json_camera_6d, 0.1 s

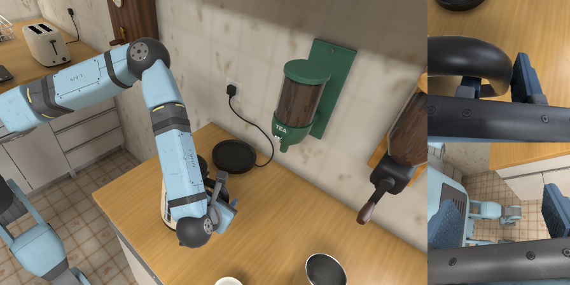R -462 163 208, 37 -16 92, 78 59 -21, 94. L 32 159 703, 42 -14 89, 80 51 -30, 33. Camera 752, 4 -75 -67
{"right": {"position": [-0.462, 0.163, 0.208], "rotation": [0.506, -0.791, -0.344, 0.780, 0.590, -0.209], "gripper": 0.094}, "left": {"position": [0.032, 0.159, 0.703], "rotation": [0.416, -0.848, -0.329, 0.804, 0.512, -0.302], "gripper": 0.033}}

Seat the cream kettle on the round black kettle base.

{"right": {"position": [-0.464, 0.163, 0.208], "rotation": [0.505, -0.792, -0.344, 0.780, 0.589, -0.210], "gripper": 0.094}, "left": {"position": [0.032, 0.147, 0.692], "rotation": [0.439, -0.832, -0.339, 0.799, 0.534, -0.278], "gripper": 0.026}}
